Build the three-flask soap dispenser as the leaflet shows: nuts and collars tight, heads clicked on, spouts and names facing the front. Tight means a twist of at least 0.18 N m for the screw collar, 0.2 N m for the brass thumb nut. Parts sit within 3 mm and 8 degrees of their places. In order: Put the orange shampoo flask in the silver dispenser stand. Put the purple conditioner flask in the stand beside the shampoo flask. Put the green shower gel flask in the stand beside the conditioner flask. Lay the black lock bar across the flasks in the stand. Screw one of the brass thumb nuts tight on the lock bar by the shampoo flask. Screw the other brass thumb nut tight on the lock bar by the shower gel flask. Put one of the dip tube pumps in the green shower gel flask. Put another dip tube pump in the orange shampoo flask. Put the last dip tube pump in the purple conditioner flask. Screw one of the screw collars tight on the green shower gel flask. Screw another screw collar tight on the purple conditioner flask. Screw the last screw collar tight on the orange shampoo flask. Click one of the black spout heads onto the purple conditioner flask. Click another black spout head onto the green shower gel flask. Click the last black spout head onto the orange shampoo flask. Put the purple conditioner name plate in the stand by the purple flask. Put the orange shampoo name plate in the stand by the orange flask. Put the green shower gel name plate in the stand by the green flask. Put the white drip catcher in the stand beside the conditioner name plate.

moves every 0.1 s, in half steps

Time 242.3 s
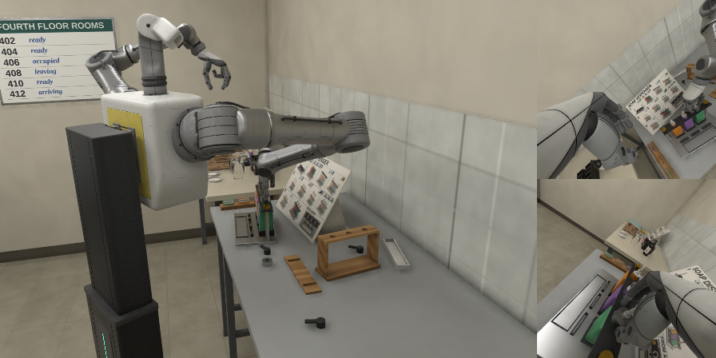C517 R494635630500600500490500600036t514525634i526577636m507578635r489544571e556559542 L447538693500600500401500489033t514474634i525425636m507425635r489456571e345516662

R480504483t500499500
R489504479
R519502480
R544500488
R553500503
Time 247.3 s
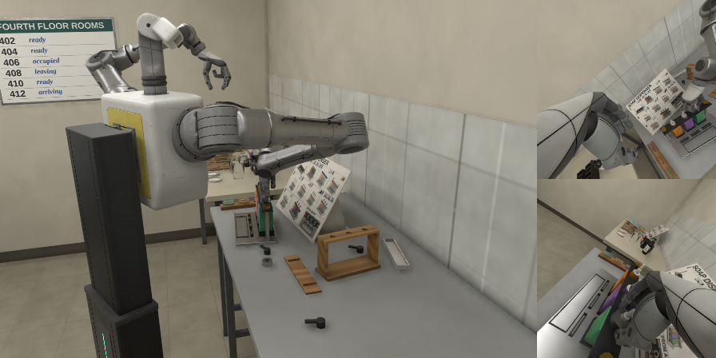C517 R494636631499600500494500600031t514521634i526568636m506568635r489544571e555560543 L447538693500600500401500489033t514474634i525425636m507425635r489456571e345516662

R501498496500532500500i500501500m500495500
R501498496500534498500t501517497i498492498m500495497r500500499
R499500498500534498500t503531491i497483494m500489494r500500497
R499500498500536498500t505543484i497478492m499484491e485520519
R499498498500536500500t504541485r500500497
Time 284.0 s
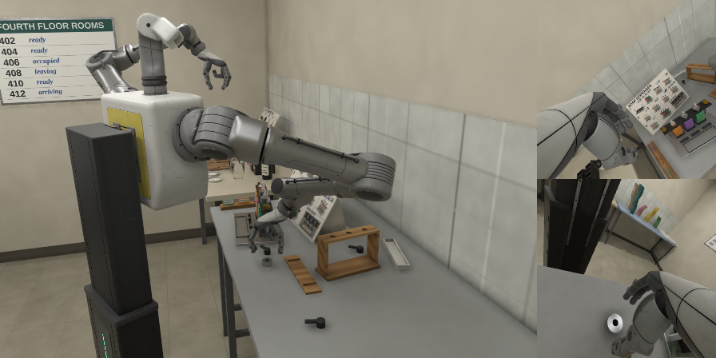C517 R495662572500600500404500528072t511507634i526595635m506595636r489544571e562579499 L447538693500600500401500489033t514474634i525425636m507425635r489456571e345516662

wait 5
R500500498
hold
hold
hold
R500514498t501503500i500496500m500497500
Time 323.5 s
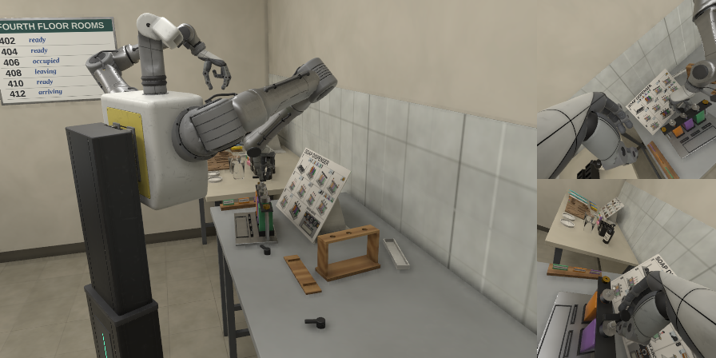C517 R492621649501600503542497591015t516533634i526564635m507564635r488546560e534525568 L447538693500600500401500489033t514474634i525425636m507425635r489456571e345516662

Rt499519494
Rt499518494
R499500498500500498500t499518494
R497504497497502495500t499518494
R494508499t499518494
R494506499499500498500t499518494
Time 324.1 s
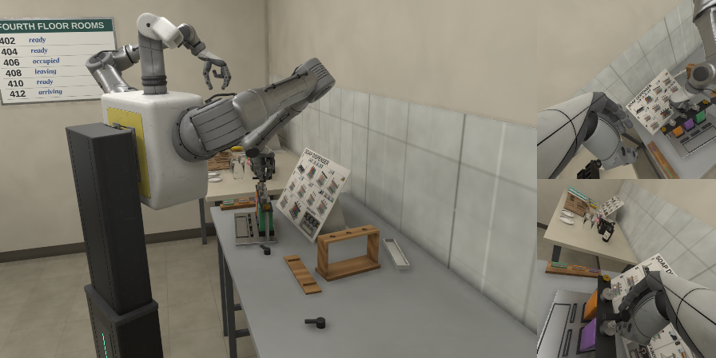C517 R492622649503600502543497590016t516533634i525564635m507564635r488546560e532525569 L447538693500600500401500489033t514474634i525425636m507425635r489456571e345516662

R499506496t499518494m499489495
R501506496t499518494i499492497
R501498496t499521494i499491497
Rt499523493i498490497m499488495
Rt499523493
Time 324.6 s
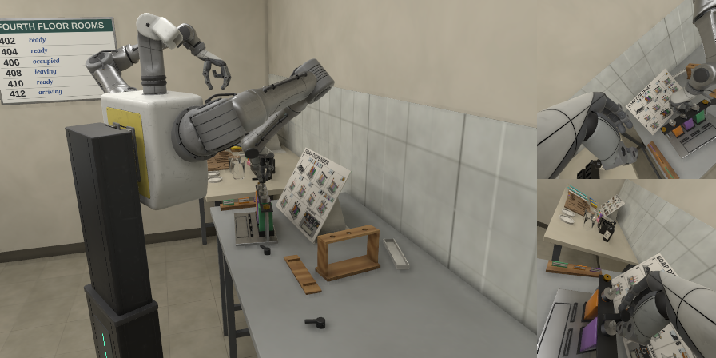C517 R492623649504600502543497590015t516533634i526564635m506564635r488546560e532526570 L447538693500600500401500489033t514474634i525425636m507425635r489456571e345516662

Rt499522492m500488494
Rt499523492
Rt499523492
Rt498521493i499491497m499489495
R499496496t498518494i499492497m499490495
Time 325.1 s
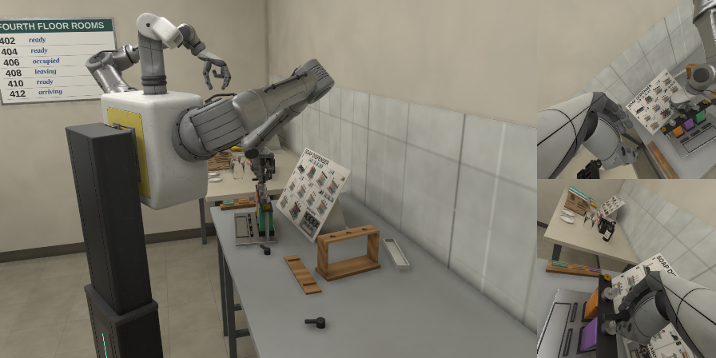C517 R492623649504600502543497590015t516532634i526564635m507564635r488546560e532526570 L447538693500600500401500489033t514474634i525425636m507425635r489456571e345516662

R499492496t498518494
R501492496504498501500t498518494
R501492496507496504500t498519494i498493497
Rt498519494
R501496496503498503500t498519494
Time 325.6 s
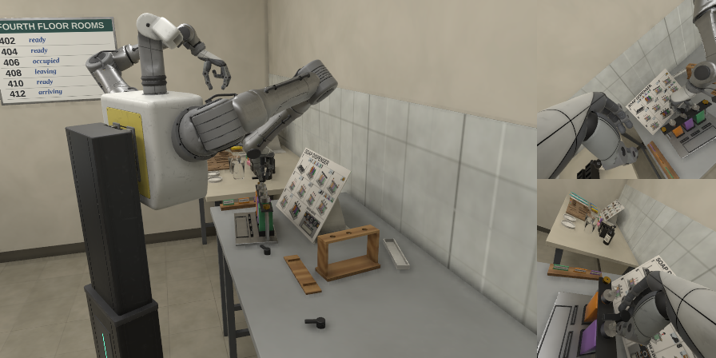C517 R492622649502600505541495591015t516532634i526564635m506564634r488546560e534527568 L447538693500600500401500489033t514474634i525425636m507425635r489456571e345516662

Rt498519494
Rt498519494
Rt497519494
Rt497519494
Rt497519494
Rt497519494
Rt497519494
R501498496t497519494
Rt497519494
Rt497519494i499493498
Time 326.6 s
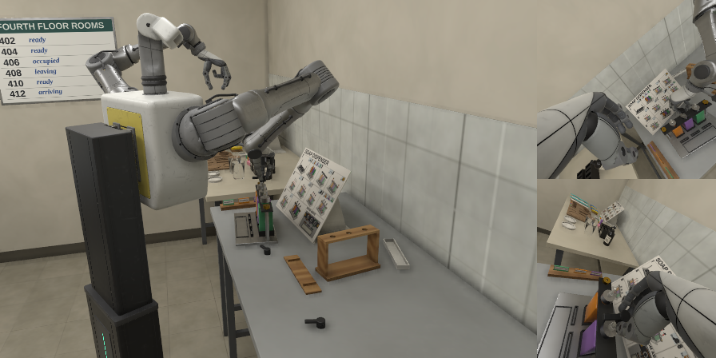C517 R492622649501600505541495591015t516532634i526564635m506564634r488546560e535527567 L447538693500600500401500489033t514474634i525425636m507425635r489456571e345516662

Rt497519494
Rt497519494
R499498496498500500500t496519494
R499500496494502499500t496519494
R500502498492502498500t496519494
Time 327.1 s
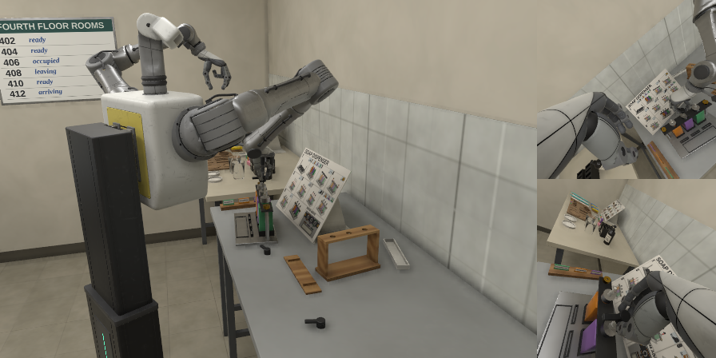C517 R492622649501600504541496591015t516532634i526564635m506564634r488546560e534526568 L447538693500600500401500489033t514474634i525425636m507425635r489456571e345516662

R500504498494502499500t496519494
R499506498t496519494
R499506496t496519494
R501506496t496519494
Rt496519494
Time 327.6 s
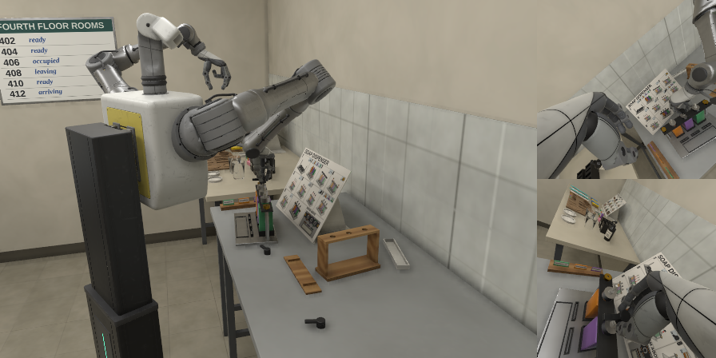C517 R492623649502600501542498591015t516532634i526564635m506564634r488546560e533527569 L447538693500600500401500489033t514474634i525425636m507425635r489456571e345516662

Rt496521493i498492497m500489495
Rt497524492i498491497m500488495
Rt497526490i498489496m500487494
R499502498t497527490
R499506498501500502500t497526490
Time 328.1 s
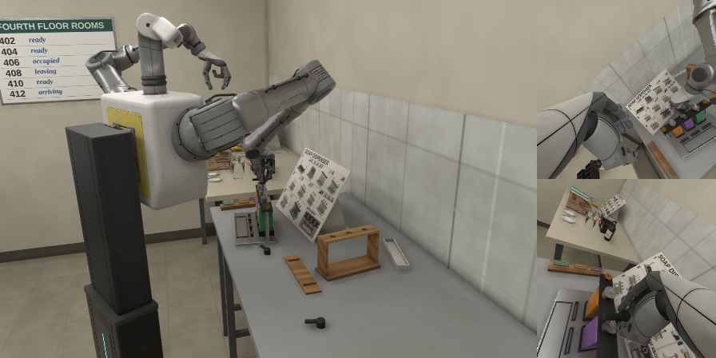C517 R492624649502600501542498591015t516533634i527563635m507564635r488546560e533527569 L447538693500600500401500489033t514474634i525425636m507425635r489456571e345516662

R500510498503500503500t497526490m499486493
R500510498t497526490
R500512498t497526490
R500512498t497526491
R499514498t497526491
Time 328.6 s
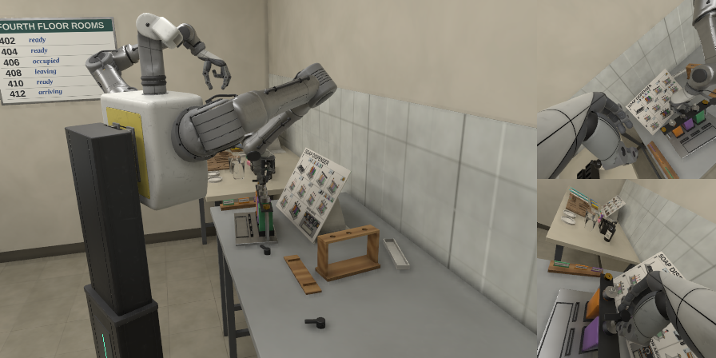C517 R492625649501600502542498591015t516532634i527563635m507564634r488546560e534529569 L447537693500600500401500489033t514474634i525425636m507425635r489456571e345516662

Rt497526491
R501508496t497527491i497491497
Rt497527491
Rt497527491
Rt497527490i498490496
Rt497527490
Rt496523492i498492497m499488495
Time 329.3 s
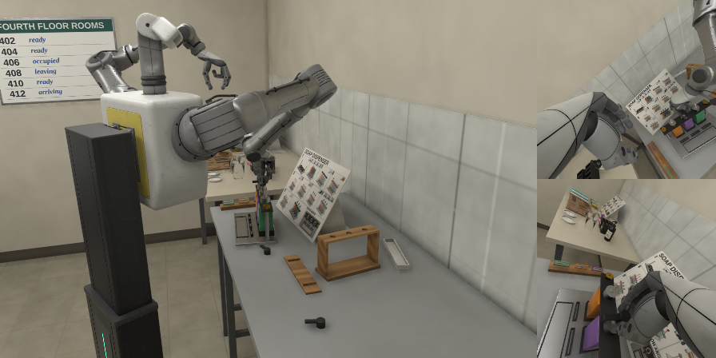C517 R492626649501600502542498591015t516532634i526563635m507564634r488546560e534530569 L447537693500600500401500489033t514474634i525425636m507425635r489456571e345516662

R499504498500502500500t496520494i498494498m499490496e495500505
R499502498500504500500t495517495i499496498m499491496e492498506
R500500498500504500500t495515496i499496499m499492497
R500500498500504500500t495514496m499493497
Rt496513496i499497499
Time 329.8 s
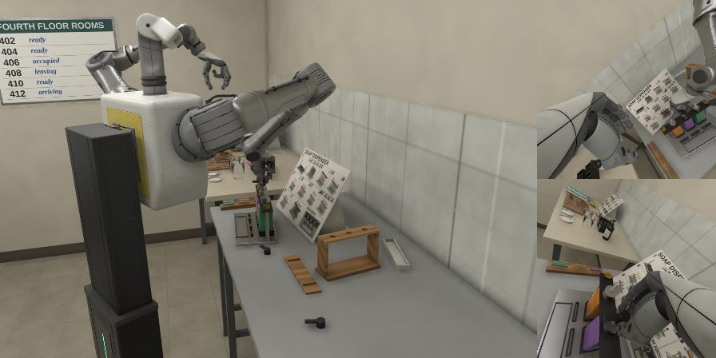C517 R492626649501600502544498590016t515532634i526563635m507564634r488546560e533529570 L447538693500600500401500489033t514474634i525425636m507425635r489456571e345516662

Rt496512497i499497499
R501500496t496512497
Rt496512497m500494497
Rt497508498i500498499m500496498
Rt499502500i500499500m500499500
Rt500499500i500501500m500500501
Rm500501500
Rt500499500i500501500
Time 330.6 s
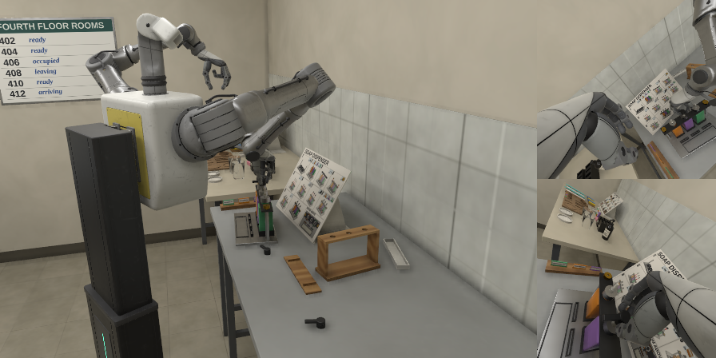C517 R492626649501600502545498589019t515530634i526565635m507565635r488546560e533529570 L447538693500600500401500489033t514474634i525425636m507425635r489456571e345516662

Ri500501500m500501500
Rt499497500i500504500m500504500
Rt499493499i500511500m500512500r500498504
Rt498490499i499513500m500514500r501499506
Rt498489500i499514501m500513501r501499506
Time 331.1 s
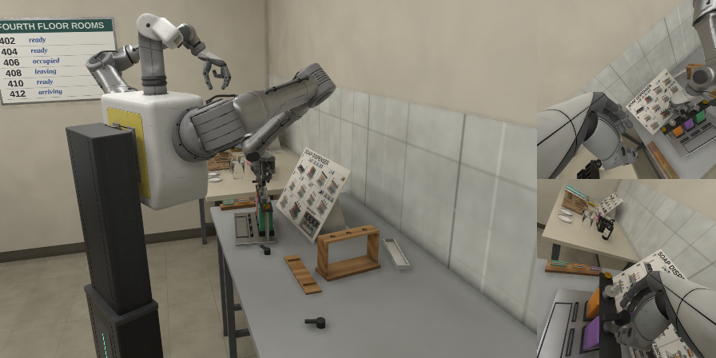C517 R492626649501600502545498589039t514521634i526577635m507578635r489545565e533529570 L447538693500600500401500489033t514474634i525425636m507425635r489456571e345516662

Rt498490500i499512500m500511500r500499506
Rt499492500i500510500m500509500r500499505
Rr500499504
Rt500499500
hold
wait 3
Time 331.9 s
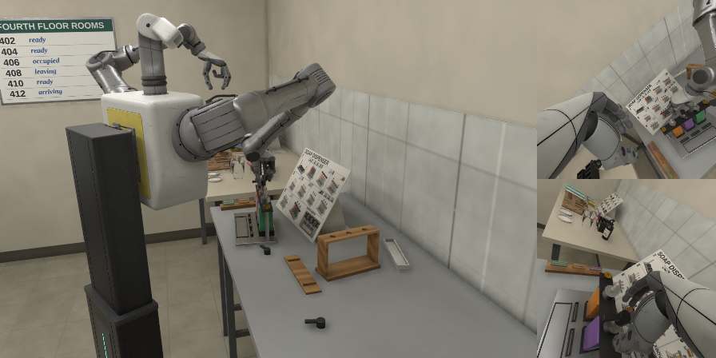C517 R492626649501600502545498589059t512513634i526588635m507588635r489543571e533529570 L447538693500600500401500489033t514474634i525425636m507425635r489456571e345516662

R501492496
R508474492502502500500
R526462486507502506500
R561470470516506512500e563502435
R594484455523510516500e590526403
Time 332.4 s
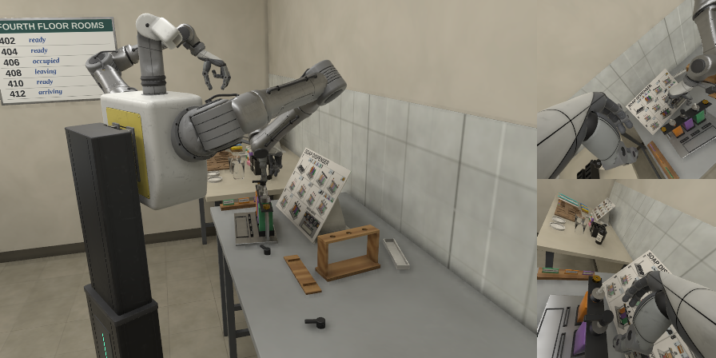C517 R500620646496599510548493587059t512513634i526588635m507588635r489543571e541527562 L446538693500600499401500489033t514474634i525425636m507425635r489456571e345516662

R609492442526510519500e601548377
R613496433526510519500e591556364
R606500423523510516500
R595504414521510514500
R585506406518510511500e544552354
